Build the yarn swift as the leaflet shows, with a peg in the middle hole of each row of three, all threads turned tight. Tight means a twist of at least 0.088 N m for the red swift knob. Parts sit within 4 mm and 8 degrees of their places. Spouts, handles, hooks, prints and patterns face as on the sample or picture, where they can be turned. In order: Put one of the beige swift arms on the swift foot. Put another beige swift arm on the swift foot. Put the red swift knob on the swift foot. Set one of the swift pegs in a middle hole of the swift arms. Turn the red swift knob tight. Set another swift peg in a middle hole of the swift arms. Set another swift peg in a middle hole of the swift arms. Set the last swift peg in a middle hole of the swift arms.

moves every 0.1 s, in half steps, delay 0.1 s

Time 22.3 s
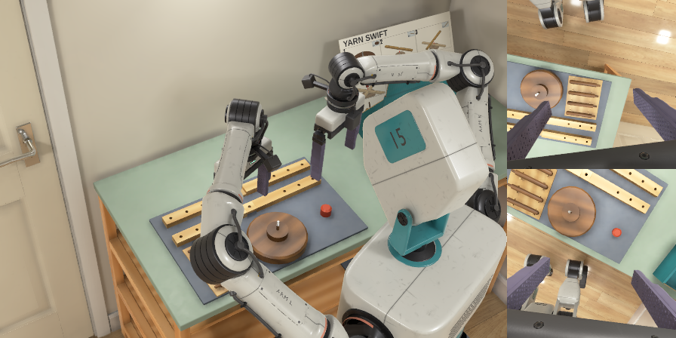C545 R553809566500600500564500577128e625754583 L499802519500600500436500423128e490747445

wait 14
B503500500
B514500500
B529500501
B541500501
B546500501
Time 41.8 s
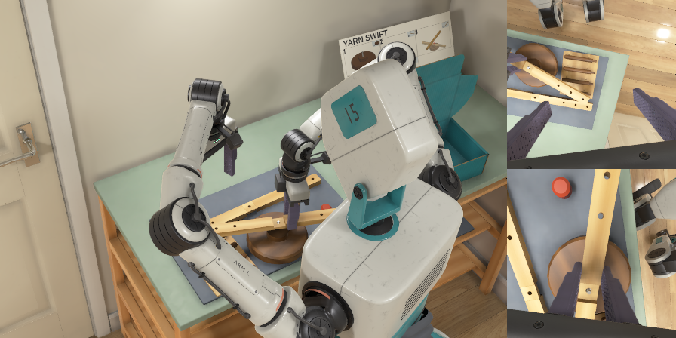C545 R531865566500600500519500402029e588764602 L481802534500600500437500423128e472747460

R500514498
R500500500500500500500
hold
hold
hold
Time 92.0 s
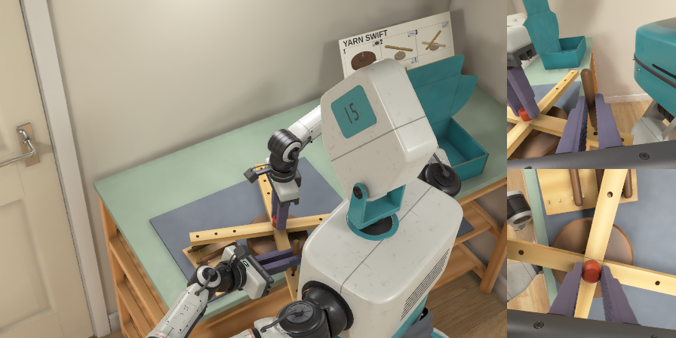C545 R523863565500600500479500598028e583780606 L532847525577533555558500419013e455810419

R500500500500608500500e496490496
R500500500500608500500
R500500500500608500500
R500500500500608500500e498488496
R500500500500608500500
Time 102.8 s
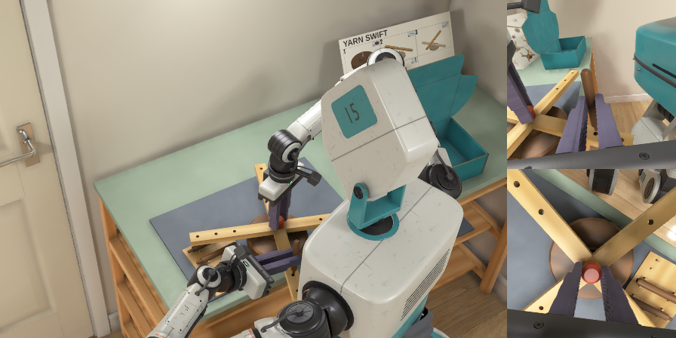C545 R523864565500600500432500426029e582768602 L532847525577533555558500419013e455810419

R500500500500470500500
hold
hold
hold
hold
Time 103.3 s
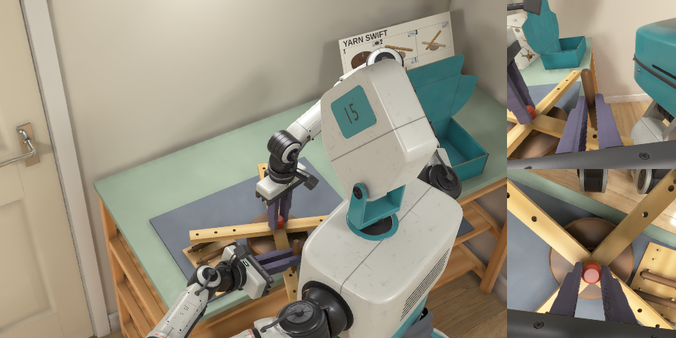C545 R523864565500600500428500431028e582769602 L532847525577533555558500419013e455810419

R500504500500516500500
R500510500500536500500
R500510500500568500500e494490494
R500510500500588500500e495484492
R500510500500564500500
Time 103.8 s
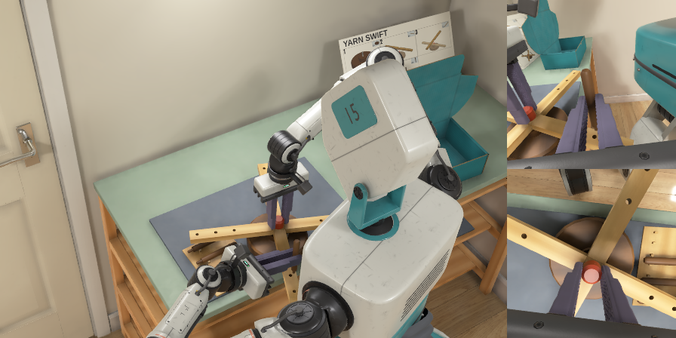C545 R523864565500600501409500460028e581767601 L532847525577533555558500419013e455810419

hold
R502508502498510500500
hold
hold
R502508502500506500500 L490500499
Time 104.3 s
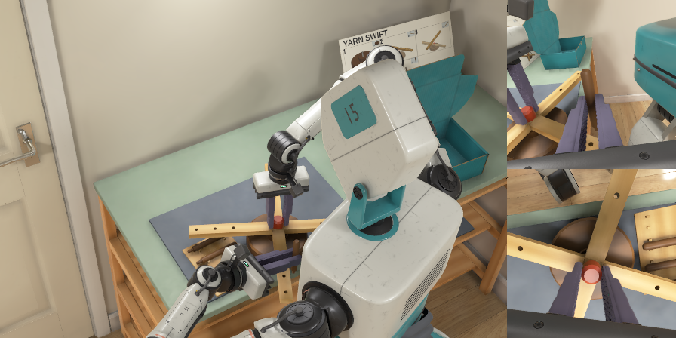C545 R523864565500600500403500477029e581766601 L532847525577533555558500419013e455810419

L478500498
L474502498
L476502498
L486500497
hold
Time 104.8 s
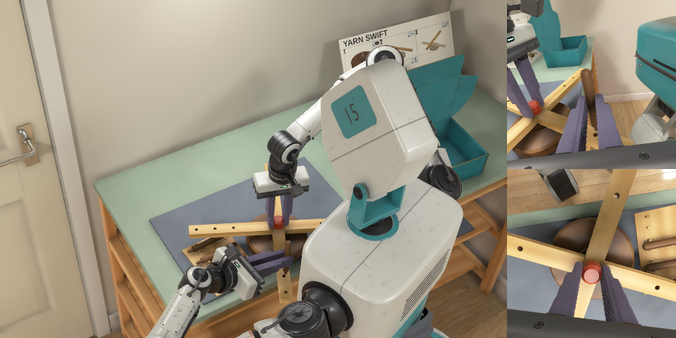C545 R523864565500600500403500477029e581766601 L526847524577533555558500419013e456810416

hold
L500500502
hold
hold
L500502502
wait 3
L498506504502498500500
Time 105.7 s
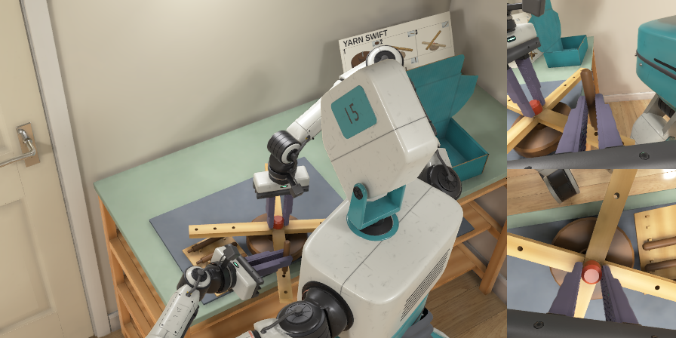C545 R523864565500600500403500477029e581766601 L526847524577533555558500419013e456810416

L496512504
L498514504
L500512502
L500514500
L500516500
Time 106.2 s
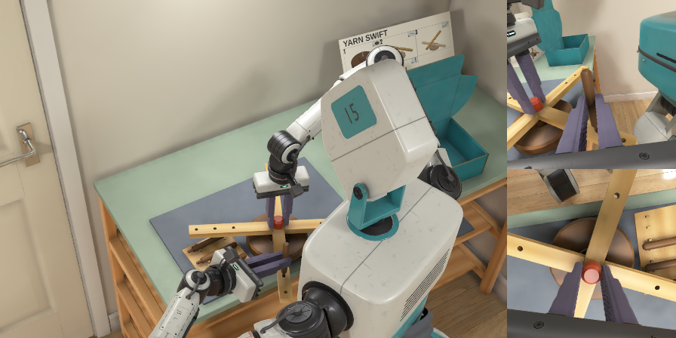C545 R523864565500600500403500477029e581766601 L526850525577532556559501419013e456812416

L500516502
L498518502
L498520502
L498522504
L498522504
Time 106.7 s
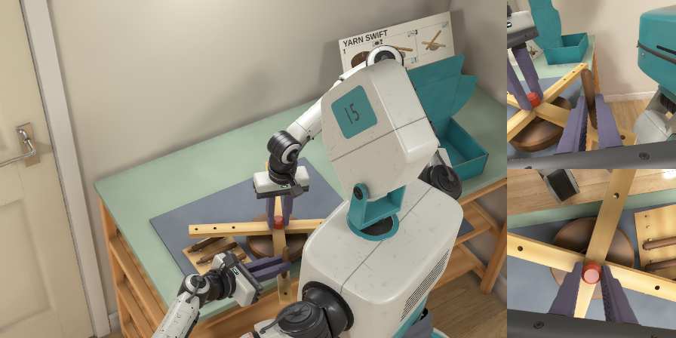C545 R523864565500600500403500477029e581766601 L526853525577531556558500419013e456814416

L498524504
L498522504498498502500
L498520504
hold
L498518504
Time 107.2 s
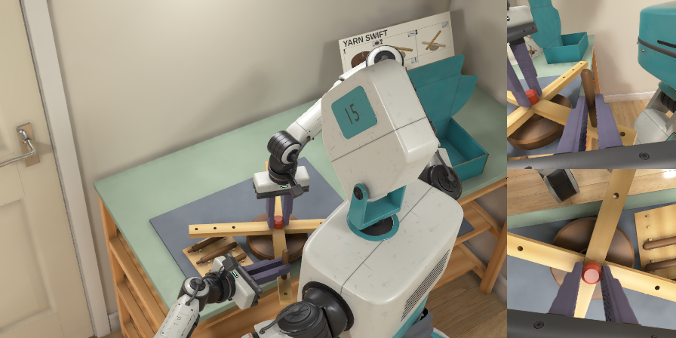C545 R523864565500600500403500477029e581766601 L526855525577531556558500419013e457815417

hold
hold
R500502502500500500500
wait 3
R500502502500500500500
hold
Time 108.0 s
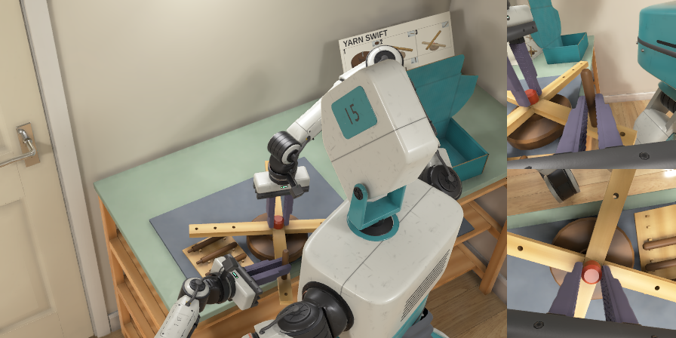C545 R523864564500600501403500477029e581766600 L526855524577530556558500419013e457816417

hold
hold
R500502502498500500510 L498508504
L496500504
R500502502498502500500 L486496503
R500500500498504500500 L472494500500496502500
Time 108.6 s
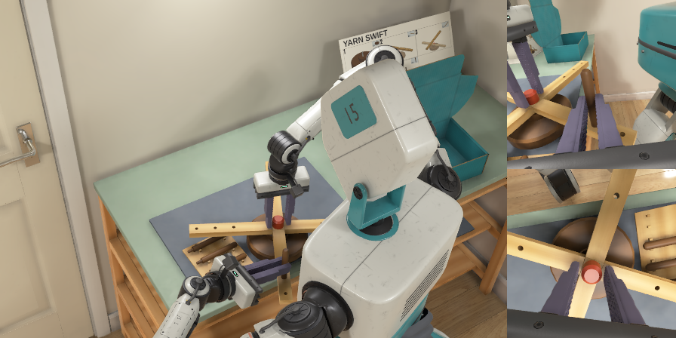C545 R523864565500600501403500477039e581766601 L526855525577532555558499419013e456815417

R500498500 L450494504500492502500
R500494500500506500500 L433498509500490500500
R500496500500526500500 L420500518500490500500
R500498498500546500500 L418502528502490500500
R500498498498538502500 L419502540500490500500
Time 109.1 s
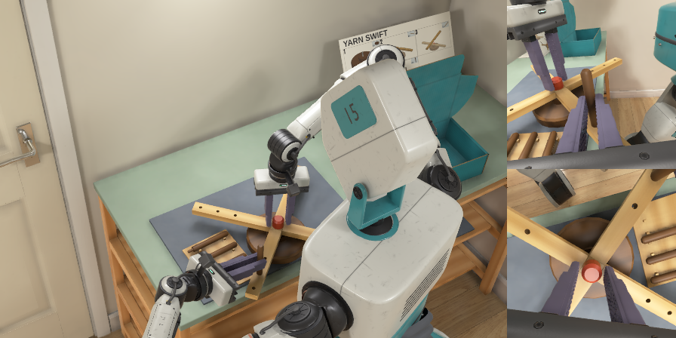C545 R523864565500600500400500492039e581765601 L509854528573532561564500423013e457814414

R498498498496520504500 L424502548500488500500e490500529
R498496498492518505500 L431500557500488500500
R498492498488524505500 L439500563500488502500
R496488498485528507500 L448500572500488502500
R496488496485530509500 L454500579500488500500
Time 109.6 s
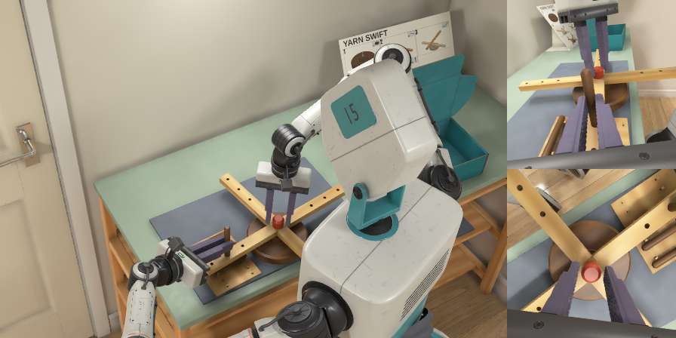C545 R523862564495600493402497518039e586766602 L490854543567532567571500430013e455815423

R496490496485530509500 L466502582500488500500
R496490498485528507500 L475502584500486502500
R496488498485528507500 L487500587500486502500e497500566
R496488498485530509500 L497500590500488500500e501498568
R496490498485530509500 L507500589502488500500
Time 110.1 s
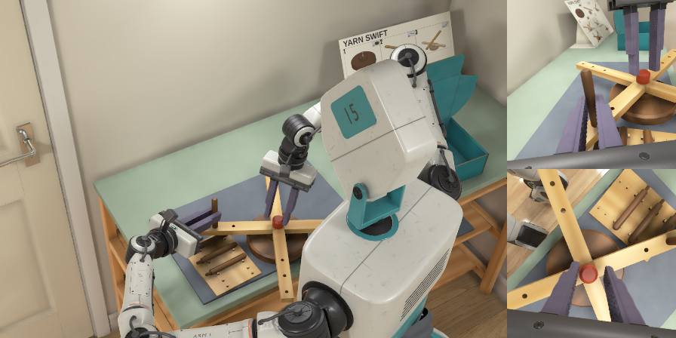C545 R521859563484597482411493546039e596768605 L483854566559532574578500438013e453817441

R496488498485530509500 L517500586502488500500
R496488498485530509500e538502503 L526500578500488500500
R496490498485530507500 L531500569500490500500
R498492500485528507500 L526500548500492500500
R502494502485528509500 L518500527500494500500
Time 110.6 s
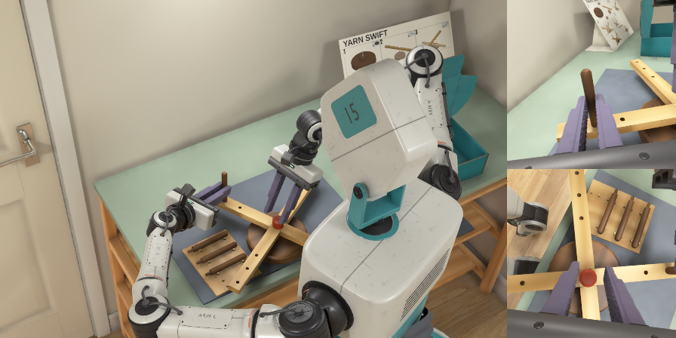C545 R520855563470592476429495570039e606769606 L489854587552532579584500445013e456818459

R504496504485528509500 L507500513
R504498504487526507500
R504500502492520505500
R502498502494512504500
hold
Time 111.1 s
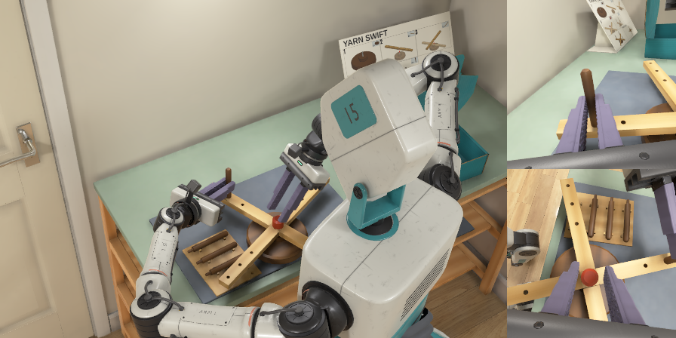C545 R521855563458587474447499585039e616774607 L491854590551532580585500447013e456817462

R500502500500502500500 L500500500
R500502500
hold
R500500500500500500461 L500500500500500500517
hold
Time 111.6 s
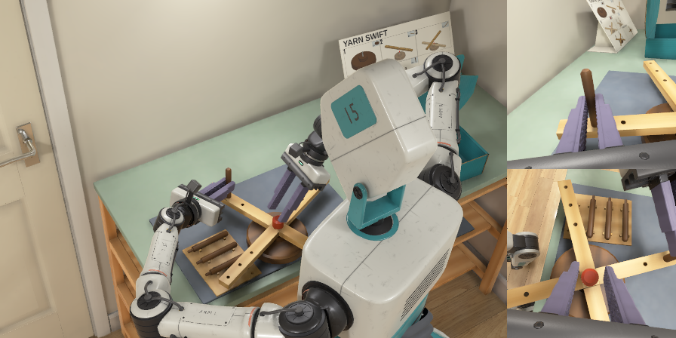C545 R521855564457587474448500586039e617774607 L491854590550532580585500447013e456817462

R500500500
hold
hold
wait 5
R500502500
R500510500 L498500496496502504500
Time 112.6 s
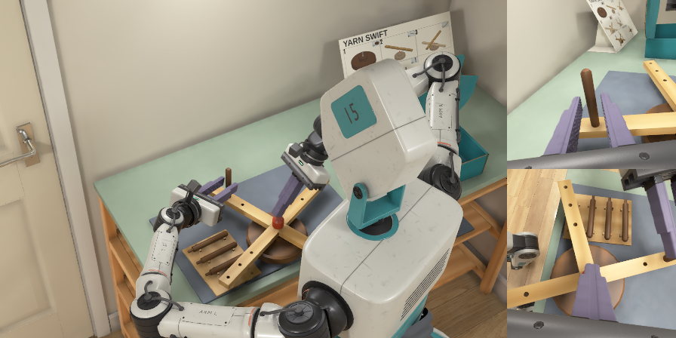C545 R521855564457586474448500586000e617774607 L491854590550532580585500447030e456817462

R500518500 L495502492491502509500
R500518500e500518506 L491502485485504515500
R500514500e502522506 L489502481478506520500
R500508502 L488502477476508524500
R500510502 L486502475474508524500
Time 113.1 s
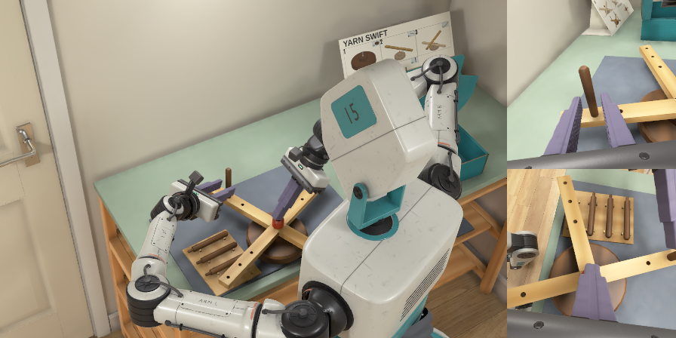C545 R521858564457586474448500585000e617777608 L489854586548548573582504443030e455806463

L484502475472508524500
L484504475474508526500
L484508475474508526500e520424528
L486512475474508524500e524434532
L490516475474508524500e526446530
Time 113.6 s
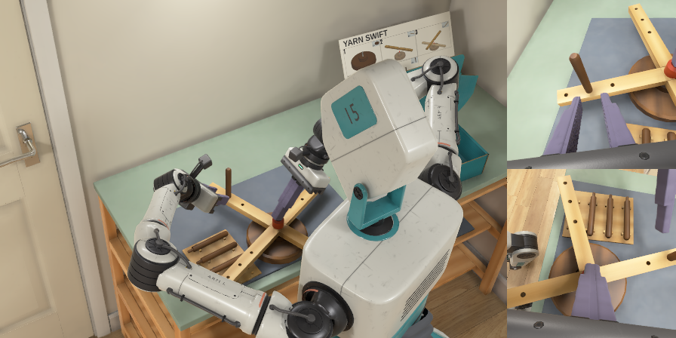C545 R521858564457586474448500585000e617778608 L485855579538575555577508436030e457785469

L494520473474506526500e529452536
L494522475474506526500
L494522475474508524500
L492522473472508524500
L492520473474506526500
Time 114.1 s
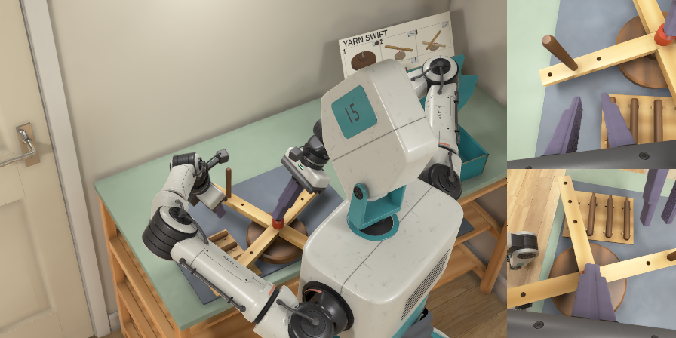C545 R521858564457586474448500585000e617778608 L483861571521592532570509429030e465773479

L494518473474508526500
L492518473474508524500
L492518475474506524500
L492518475474508524500e533506539
L492518477474508524500e527520538
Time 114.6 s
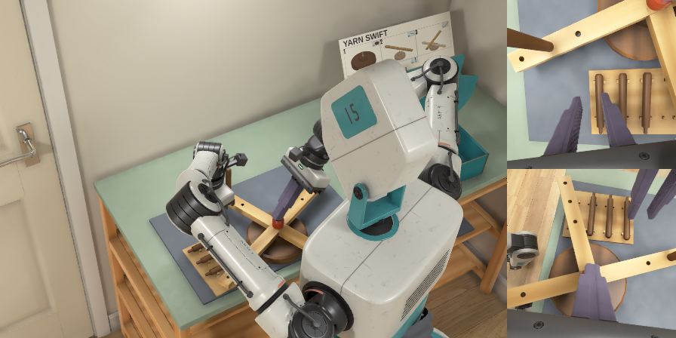C545 R521858564457586474448500585000e617778608 L481866564499600507563506422030e476768490

L491520481474508524500e529528540
L493520487474506524500e533534543
L495522492476506522500e535538543
L494516496482506519500e528532532
L496510498489504513500e517524519
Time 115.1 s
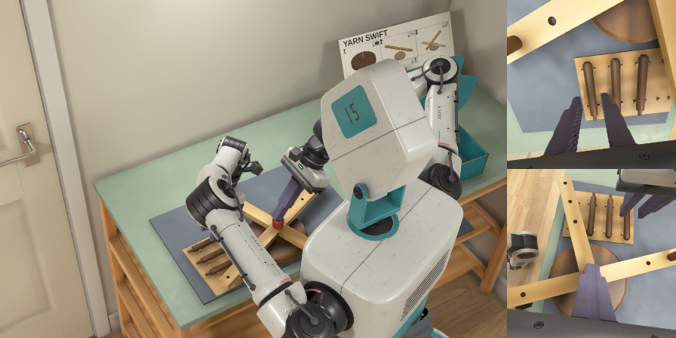C545 R521858564457586474448500585000e617778608 L479871560477596485557501418030e484775501

hold
hold
hold
hold
L498508502
L498514502e496518504
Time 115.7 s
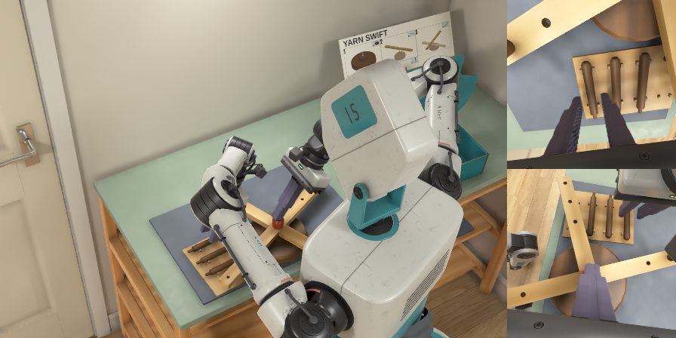C545 R521858564457586474448500585000e617778608 L479872560473595482556500417030e486779503

L498524500e490530503
L498530500498500500500e490534499
L500526500e494530502
L500518502e496520500
Le496510498
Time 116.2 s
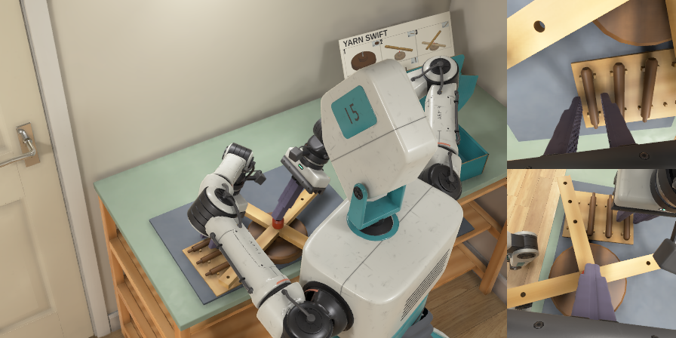C545 R521858564457586474448500585000e617778608 L478878559473595481556499417030e484786504

L500502500
hold
hold
L500502502500500500470
hold
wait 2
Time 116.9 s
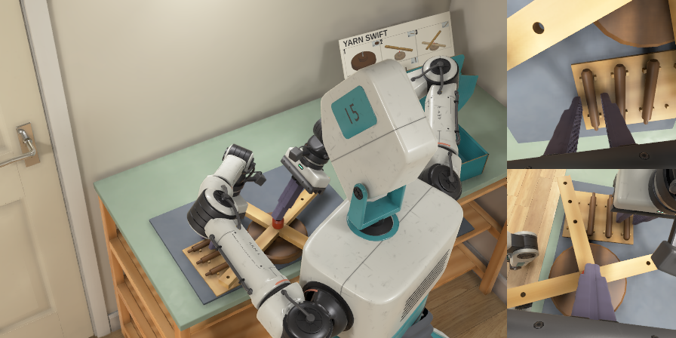C545 R521858564457586474448500585000e617778608 L478879560473595482556500417030e484787504

hold
hold
L498500500
L498492500504500496500
L498482502507500490500
L500466502512498481500
